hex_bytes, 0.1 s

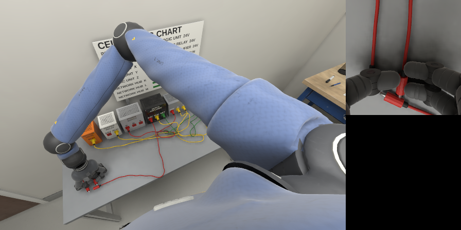R -411 819 207, -6 99 -9, 66 11 74, 4, tips 0 -16 159, 15 10 160, -15 12 161. Base. Head -26 52. Camera 826, 0 79 62, 100 0 0

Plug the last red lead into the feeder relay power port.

7FB7F7788800800800FFF80080E7F38007F17F2800800800800800800800800
